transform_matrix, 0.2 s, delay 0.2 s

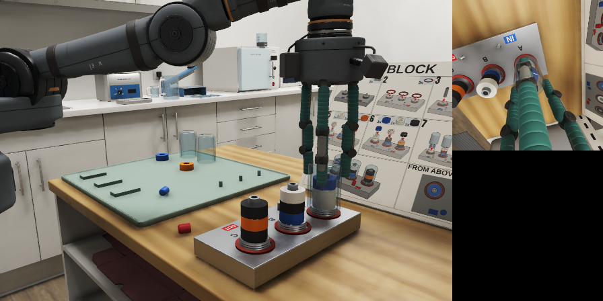R 533 -355 103, 0 -1 -100, 89 45 0, 50. Base. Camera 40 -688 267, 64 74 -22, 75 -66 -2
matrix: -0.451 0.893 -0.001 0.533 0.893 0.451 -0.006 -0.355 -0.005 -0.004 -1.000 0.103; gripper: 0.050
base: 0.000 0.000 0.000

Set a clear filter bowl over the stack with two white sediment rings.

matrix: -0.642 0.767 0.006 0.532 0.767 0.642 0.001 -0.354 -0.003 0.005 -1.000 0.102; gripper: 0.062
